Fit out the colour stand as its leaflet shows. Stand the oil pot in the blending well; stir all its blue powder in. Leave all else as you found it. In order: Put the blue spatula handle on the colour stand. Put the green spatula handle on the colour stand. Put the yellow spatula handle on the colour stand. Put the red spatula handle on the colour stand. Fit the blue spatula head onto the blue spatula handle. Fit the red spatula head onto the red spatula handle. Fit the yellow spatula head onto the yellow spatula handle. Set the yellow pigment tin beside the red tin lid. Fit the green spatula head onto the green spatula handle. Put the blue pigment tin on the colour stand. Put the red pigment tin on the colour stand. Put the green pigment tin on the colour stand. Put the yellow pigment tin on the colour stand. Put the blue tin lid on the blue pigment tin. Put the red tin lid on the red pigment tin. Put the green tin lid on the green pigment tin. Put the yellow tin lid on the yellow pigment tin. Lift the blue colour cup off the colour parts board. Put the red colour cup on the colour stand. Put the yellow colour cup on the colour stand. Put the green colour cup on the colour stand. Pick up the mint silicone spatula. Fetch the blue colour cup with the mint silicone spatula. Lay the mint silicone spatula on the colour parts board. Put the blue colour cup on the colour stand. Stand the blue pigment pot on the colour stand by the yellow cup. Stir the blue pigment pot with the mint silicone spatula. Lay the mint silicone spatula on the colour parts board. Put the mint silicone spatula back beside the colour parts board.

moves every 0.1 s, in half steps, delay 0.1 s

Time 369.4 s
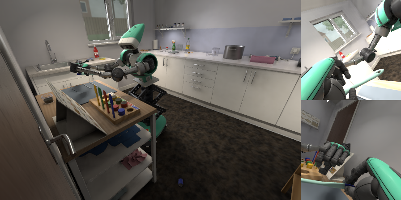C528 R332585557543563435500428431000t514538624i526547625m509552625r490543555l478542551e368604654 L355586555500582558503558419012t517472607i518433608m506457574r490460566l478461559e430581519

L511462479
L509466481
L507474488
Rt506527488i498486494m503488494 L505482492
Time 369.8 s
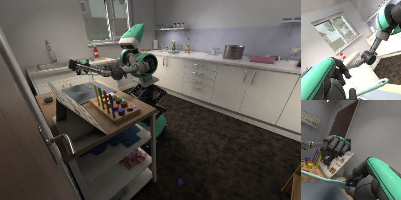C528 R332585557543563435500428431000t513539624i521551626m502550624r490543555l478542551e368604654 L356579551500582558503558419012t517472607i518433608m506457574r490460566l478461559e430578517

L504490496
hold
hold
L500500500
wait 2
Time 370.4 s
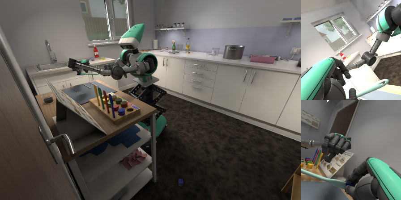C528 R332585557543563435500428431000t514539624i521551626m505551625r490543555l478542551e368604654 L357578550500582558503558419012t517472607i518433608m506457574r490460566l478461559e430577517

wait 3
L502498502
hold
hold
L500500500
hold
hold
L513496487496490498500e524514466
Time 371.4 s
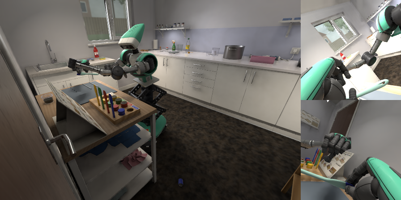C528 R332585557543563435500428431000t514539624i521551626m505551625r490543555l478542551e368604654 L357578550500582558503558419012t517472607i518433608m506457574r490460566l478461559e430577517

R500500504 L528496476490480495500e548528435
R503500514504500502500 L550500461485468491500e574542413
R504500530508498501500 L563504456483458487500e587552416
R503498552512498503500t504526488m500488493 L573504449481450485500
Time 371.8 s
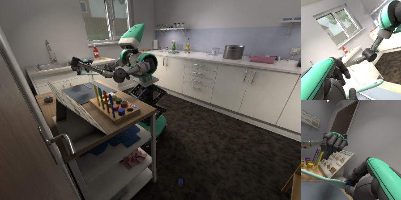C528 R332586558542564436501429429000t514539624i521551626m505551625r490543555l478542551e368603656 L363578545496586551519551416012t517472607i518433608m506457574r490460566l478461559e443585502

R505502570516496503500 L577508451479448483500
R508504590520496505500 L577508451477448483500
R509504606522494507500t504526488i499484493m504490494 L577508451477450483500
R509504614524494506500 L577508451477450483500
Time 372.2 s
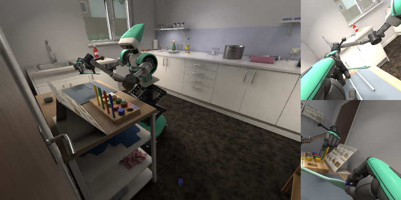C528 R333587574541572445504438422000t513539624i521552626m502550624r490543555l478542551e370600668 L378580534490593534553534423012t517472607i518433608m506457574r490460566l478461559e465588489

R509504614526494506500e515464573 L575510451477448483500
R509506614527494508500 L575512451477448483500
R509504612527494508500 L575510451479448483500
R509504600522494507500 L571510451479452483500
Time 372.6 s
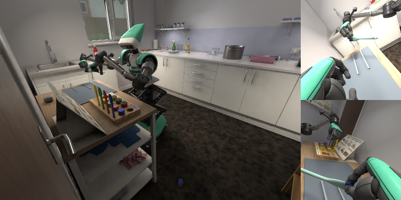C528 R335589597539583460510453412000t514539624i519551626m508550624r490543555l478542551e373593682 L394583524491598515581516443012t517472607i518433608m506457574r490460566l478461559e486584483

R507504582518496505500 L565510454481454485500
R504504562514498505500 L554508462483464487500
R503502544512498503500m497488493 L542506471489476491500
R502500524 L523502484494488494500
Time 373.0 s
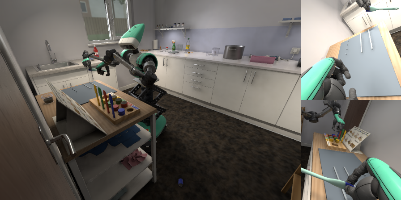C528 R336590613535589470513464408000t514539624i519551626m508550624r490543555l478542551e377589690 L406585515498600501595502468012t517472607i518433608m506457574r490460566l478461559e498579482

hold
Rm501490495
R500500500
hold
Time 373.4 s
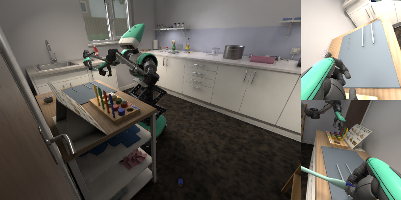C528 R336590615536589472514466407000t513539624i519551626m503550624r490543555l478542551e377588690 L408585513500600500596500472012t517472607i518433608m506457574r490460566l478461559e499579482

hold
hold
hold
Rt503526488
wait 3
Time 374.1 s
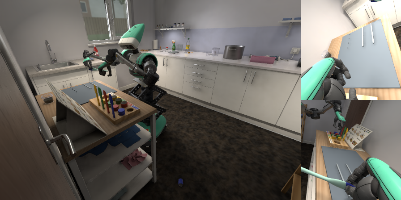C528 R336590615536589473514466407000t513539623i519551626m503550625r490543555l478542551e377588690 L408585513500600500596500471012t517472607i518433608m506457574r490460566l478461559e499579482

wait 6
Rt502526488m502490494
hold
hold
Ri500484493m498487492
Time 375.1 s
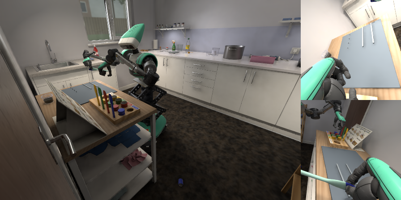C528 R336590615536589473514466407000t513539623i519551626m508551625r490543555l478542551e377588690 L408585513500600500596500471012t517472607i518433608m506457574r490460566l478461559e499579482

hold
Ri499487494
Ri498498499m498485491
Rt504526488i498501500
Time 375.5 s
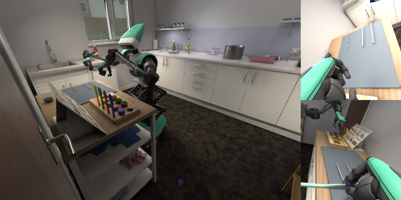C528 R336590615536589473514466407000t512539623i524549625m506552625r490543555l478542551e377588690 L408585513500600500596500471012t517472607i518433608m506457574r490460566l478461559e499579482

R497500490498500500500i498495498
R494504470494500498500i497491497m499486492
R490506443490500495500t503524489i496488496
R486508415485500491500
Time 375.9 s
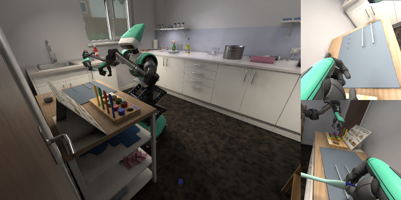C528 R335590609537588469513462408000t513540623i524551626m505552625r490543555l478542551e375591686 L408585513500600500596500471012t517472607i518433608m506457574r490460566l478461559e499579482

R483508397481502491500
R485510393479502491500e476528433
R485508393479504491500
R485508393479504489500
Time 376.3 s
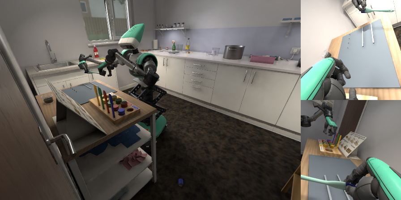C528 R332592588543580458510450414000t513540623i524551626m505552625r490543555l478542551e369597672 L408585513500600500596500471012t517472607i518433608m506457574r490460566l478461559e499579482

R483508393479504489500t505525489m500487493
R483510393479506491500
R486508405484506493500m499486492
R489508425486504495500m496484490
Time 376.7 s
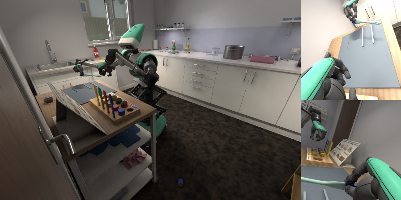C528 R329593566547571448504439421000t514539624i524550626m509552625r490543555l478542551e367601656 L408585513500600500596500471012t517472607i518433608m506457574r490460566l478461559e499579482

R493504452490504497500
R497502478
Rt505526488m498485491
hold
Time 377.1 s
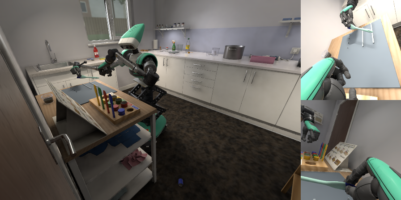C528 R328594560547568444502436423000t513539624i524550626m506552625r490543555l478542551e367602651 L408585513500600500596500471012t517472607i518433608m506457574r490460566l478461559e499579482

hold
hold
Rt506522491i498492497m498487493
Rt506520492i498493497m498489493
Rt505518493i499494497m498490494
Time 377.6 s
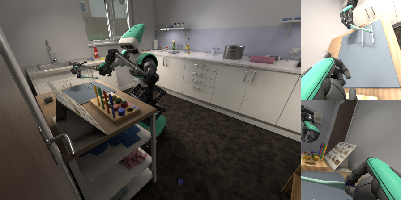C528 R328594560547568444501436424000t514539624i524550626m507552625r490543555l478542551e367602651 L408585513500600500596500471012t517472607i518433608m506457574r490460566l478461559e499579482

Rt505517494i499495498
Rt505516494m500492496
Ri499497499
Rt506516494m500493496
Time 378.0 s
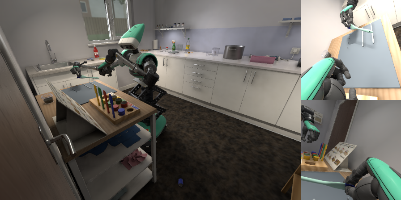C528 R328594560547568444501436424000t514538624i524549625m505552625r490543555l478542551e367602651 L408585513500600500596500471012t517472607i518433608m506457574r490460566l478461559e499579482

Rt506515495
hold
hold
hold
hold
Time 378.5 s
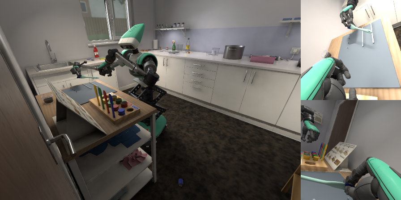C528 R328594560547568444501436424000t514538624i525550626m506552625r490543555l478542551e367602651 L408585513500600500596500471012t517472607i518433608m506457574r490460566l478461559e499579482

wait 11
Rt507515495
R500498504
R503498516502500502500
R504496532504500504500
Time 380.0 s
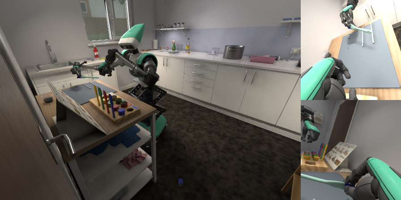C528 R329594561547568444502436423000t515538624i525551626m506552625r490543555l478542551e367602652 L408585513500600500596500471012t517472607i518433608m506457574r490460566l478461559e499579482

R507494550508500505500
R510492567511500507500
R513492583514498507500i498495498m500493497e511486571
R514490595517500509500
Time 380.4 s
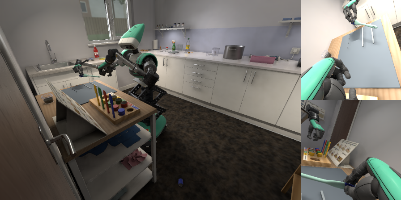C528 R330593574543574449505442419000t515538624i525551626m506552625r490543555l478542551e368601663 L408585513500600500596500471012t517472607i518433608m506457574r490460566l478461559e499579482

R515488601517500509500
R517488601517500511500
R517490601517500511500
R514490597517500509500
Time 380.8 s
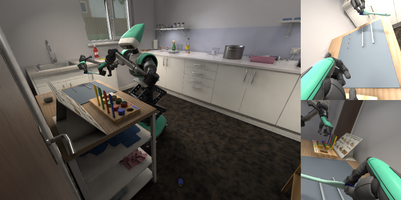C528 R333591594537583457508452413000t515538624i524550625m507551625r490543555l478542551e372596679 L408585513500600500596500471012t517472607i518433608m506457574r490460566l478461559e499579482

R514492585514500507500
R511492569511500507500
R507494552508500505500e519472539
R504496536506500504500
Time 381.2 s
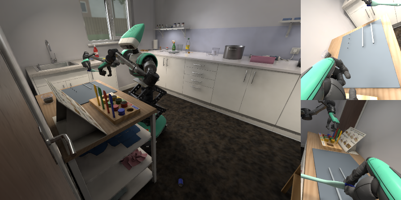C528 R334590609532588464510459409000t515538624i524550625m507551625r490543555l478542551e377591690 L408585513500600500596500471012t517472607i518433608m506457574r490460566l478461559e499579482

R503498518
Rt507515494m498492495
hold
hold
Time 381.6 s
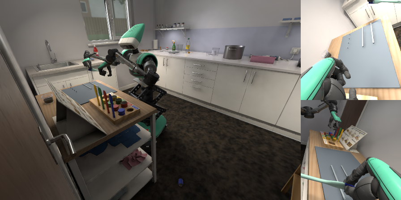C528 R335590612531588465510461409000t515538624i524550625m506551625r490543555l478542551e378589692 L408585513500600500596500471012t517472607i518433608m506457574r490460566l478461559e499579482

Rm500494497
hold
hold
B500501500
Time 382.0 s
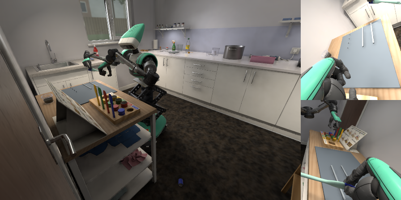C528 R335590612531588465510461409000t515538624i524550625m506551625r490543555l478542551e378589692 L408585513500600500596500471012t517472607i518433608m506457574r490460566l478461559e499579482

B499505503
B497512509
B494519515
B491527521
